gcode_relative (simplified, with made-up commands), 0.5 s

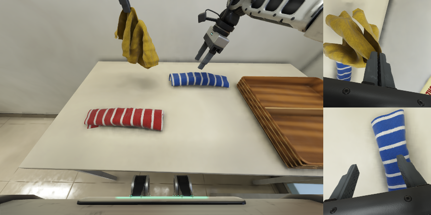R 579 -172 149, 1 35 -94, 100 -3 0, 67. L 569 109 335, 58 -2 -82, 82 -2 58, 2. Base. Head 0 52. Camera 116 0 400, 62 0 -78, 0 -100 0

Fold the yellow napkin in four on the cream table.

T1 G91 G1 X-33.7 Y16.2 Z36.8 A16.9 B-0.4 C-0.2 S62.4
T2 G91 G1 X-21.5 Y-0.9 Z15.7 A0.0 B0.0 C0.0 S0.0
